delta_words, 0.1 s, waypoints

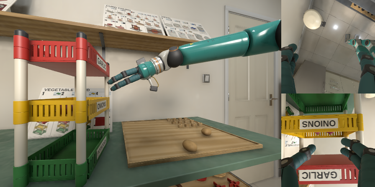R -88 -30 379, -90 44 -6, 7 2 -100, 54, tips 0 -36 145, 12 35 147, -12 35 147. L -496 -28 -295, 0 100 0, 81 0 59, 126, tips 0 75 145, 12 -74 147, -12 -74 147. Base. Head -36 0. Camera 1088, 0 0 100, 100 0 0

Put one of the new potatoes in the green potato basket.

R left 1 tipaway 0 open 1t500500500i500500500m500501500 L right 0 B501500500
